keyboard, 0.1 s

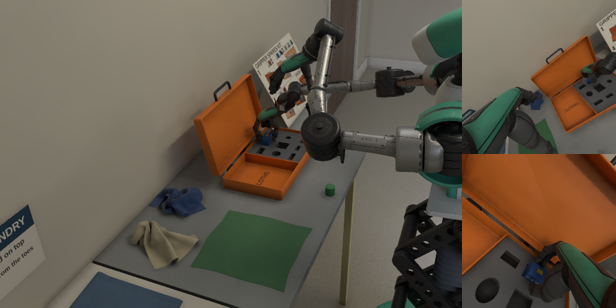R 76 980 1753, 0 100 -1, -92 0 39, 39, tips 15 20 124, 24 73 125, 6 74 126, -10 41 65, -22 40 58. L 148 654 1447, 0 100 1, 91 1 -42, 96, tips 15 12 123, 21 -106 124, 4 -106 125, -13 -107 122, -28 -104 102. Base. Camera 1838, -3 51 86, 100 6 0

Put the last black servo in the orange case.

R> r3
